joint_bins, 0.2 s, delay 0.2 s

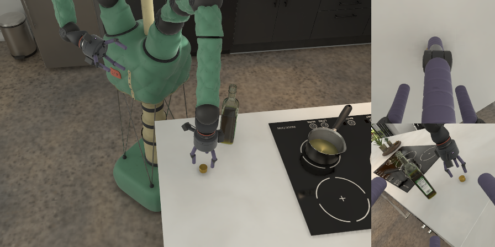R joints -24 9 40 110 93 55 24, 333 202 331, -10 98 -20, 99 11 5, 102. L joints 53 24 10 98 -22 33 77, 331 588 69, 0 0 -100, 92 39 0, 67. Torso joints 369. Camera 984 1026 1100, -53 -43 -73, -62 78 -1

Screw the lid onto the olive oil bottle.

128 128 128 128 128 128 128 255 129 135 131 123 125 123 131 166 128
